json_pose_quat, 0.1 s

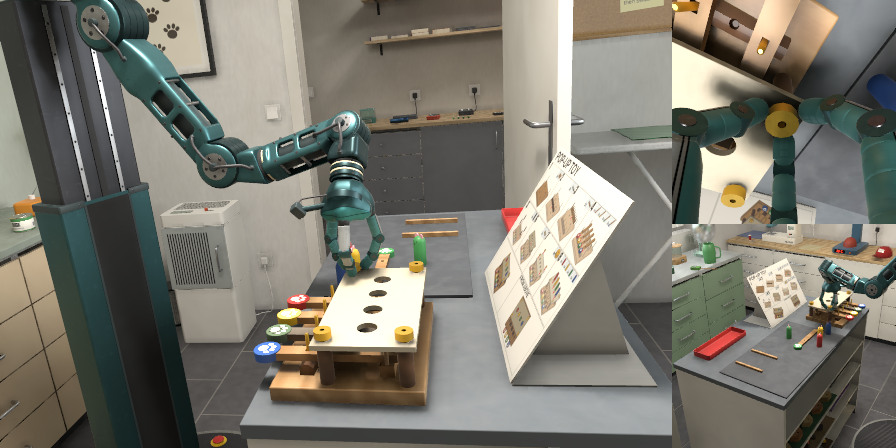R 537 72 110, 1 1 -100, -32 95 1, 26, tips 0 -23 152, 19 11 151, -16 9 151. Base. Camera 1058 -725 466, -55 79 -28, 83 54 -10
{"arm": {"position": [0.537, 0.072, 0.110], "rotation": [0.004, -0.164, 0.986, 0.006], "gripper": 0.026, "thumb": [0.000, -0.023, 0.152], "index": [0.019, 0.011, 0.151], "middle": [-0.016, 0.009, 0.151]}, "base": [0.000, 0.000, 0.000]}

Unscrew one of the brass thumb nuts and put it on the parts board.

{"arm": {"position": [0.537, 0.071, 0.111], "rotation": [-0.002, 0.036, 0.999, -0.001], "gripper": 0.023, "thumb": [0.000, -0.024, 0.152], "index": [0.017, 0.010, 0.152], "middle": [-0.015, 0.008, 0.153]}}
